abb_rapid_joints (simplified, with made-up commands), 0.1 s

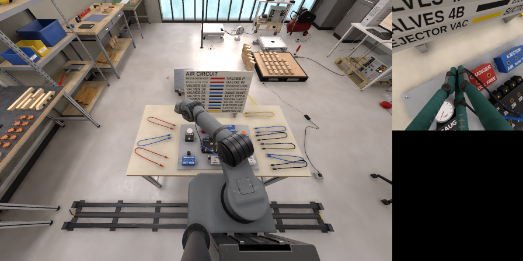R joints -10 -22 96 42 -57 58 -154, 694 147 58, 28 -42 -86, 27 -83 49, 7. Torso joints 980. Base. Head 0 57. Camera 10 168 969, 54 0 -84, 0 -100 0
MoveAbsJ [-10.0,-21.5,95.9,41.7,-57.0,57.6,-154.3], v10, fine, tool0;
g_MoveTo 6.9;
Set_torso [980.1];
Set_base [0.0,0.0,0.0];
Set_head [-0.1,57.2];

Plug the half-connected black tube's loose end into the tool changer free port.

MoveAbsJ [-11.1,-20.1,97.9,39.5,-57.1,57.3,-154.5], v100, fine, tool0;
g_MoveTo 0.3;
Set_base [0.0,0.2,0.0];
